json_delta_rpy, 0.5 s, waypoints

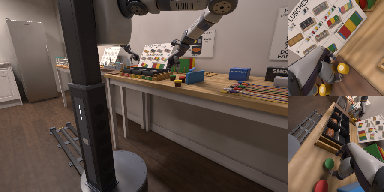R 383 -252 933, 0 0 -100, 36 93 0, 36, tips 15 12 124, 15 81 125, 6 43 74, -10 40 66, -21 39 60. L 670 303 944, 0 0 -100, -85 52 0, 34, tips 15 -13 124, 15 -81 125, 6 -44 74, -10 -40 66, -21 -39 59. Base. Camera -542 -670 1069, 77 56 -30, 58 -82 -4

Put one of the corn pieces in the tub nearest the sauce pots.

{"right": {"position": {"x": 0.1, "y": -0.1, "z": -0.1}, "thumb": {"thumb_x": 0.1, "thumb_y": 0.3, "thumb_z": 0.0}, "index": {"index_x": 0.0, "index_y": -0.2, "index_z": 0.0}, "middle": {"middle_x": 0.0, "middle_y": 0.0, "middle_z": -0.7}, "ring": {"ring_x": -0.1, "ring_y": -0.3, "ring_z": 0.0}, "little": {"little_x": -0.4, "little_y": 0.1, "little_z": -0.7}}, "left": {"position": {"x": 0.1, "y": 0.6, "z": -36.5}, "rotation": {"roll": 0.3, "pitch": -0.3, "yaw": 0.0}, "thumb": {"thumb_x": 0.0, "thumb_y": 0.4, "thumb_z": -0.1}, "index": {"index_x": 0.1, "index_y": -0.3, "index_z": 0.0}, "middle": {"middle_x": 0.0, "middle_y": -0.1, "middle_z": -0.4}, "ring": {"ring_x": -0.1, "ring_y": -0.1, "ring_z": -0.4}, "little": {"little_x": 0.3, "little_y": 0.0, "little_z": 0.0}}, "base": {"forward": 0.0, "left": 0.1, "turn_left": 0.0}}
